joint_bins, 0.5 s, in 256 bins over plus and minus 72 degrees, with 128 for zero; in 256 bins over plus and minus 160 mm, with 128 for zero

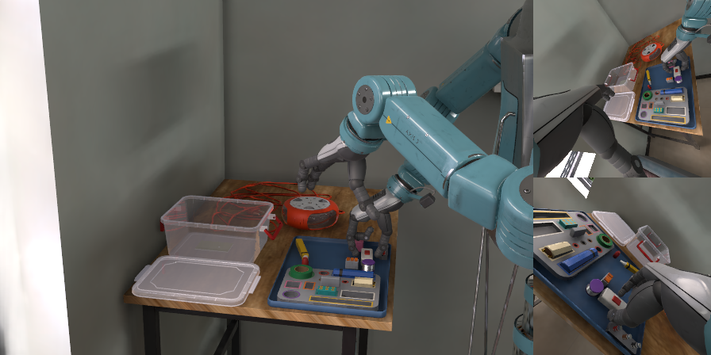R joints 48 32 -94 117 1 -83 90, 368 -80 25, 2 0 -100, 100 6 2, 18, tips 15 24 125, 16 69 125, 6 43 74. L joints 32 58 -25 132 66 -74 6, 405 216 225, 0 0 -100, -71 71 0, 96, tips 15 36 106, 21 -129 107, 4 -130 108. Torso joints 322. Base. Camera 320 1250 598, 18 -94 -30, -98 -19 1

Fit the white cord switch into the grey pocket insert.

128 128 128 128 128 128 128 0 128 136 128 128 120 129 128 128 128 128 128 128 128 128 128 128 255 128 128 128 128 128 128 128 128 128 128 128 128 128
